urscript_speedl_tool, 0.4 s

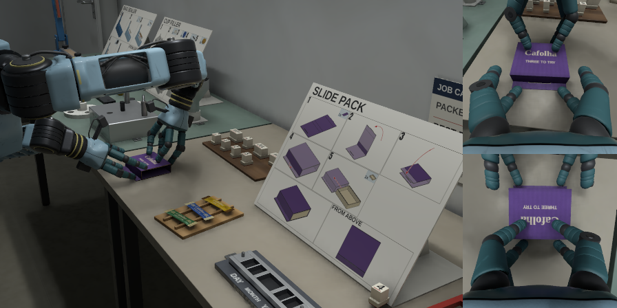R -187 523 1300, -37 90 -24, -56 -1 83, 37, tips 19 -28 133, 19 26 131, -19 31 130, -19 -28 131. L -264 529 1249, 70 52 48, 57 -2 -82, 112, tips 19 66 131, 19 -66 131, -19 -38 130, -19 38 129. Base. Camera 1337, 0 37 93, 100 0 0

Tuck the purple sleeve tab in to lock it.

speedl(in_tool([0.002, 0.004, 0.012, 0.00, 0.00, 0.00]), a=5) # right
rq_move(172) # right
set_thumb([-0.001, -0.004, -0.015]) # right
set_index([0.000, 0.013, 0.002]) # right
set_middle([0.000, -0.016, 0.004]) # right
set_ring([0.000, 0.000, 0.000]) # right
speedl(in_tool([0.000, 0.000, 0.000, 0.00, 0.00, 0.00]), a=5) # left
rq_move(0) # left
set_thumb([0.000, 0.000, 0.000]) # left
set_index([0.000, 0.000, 0.000]) # left
set_middle([0.000, 0.003, 0.006]) # left
set_ring([0.000, -0.018, 0.012]) # left
set_base([0.000, 0.000, 0.000])
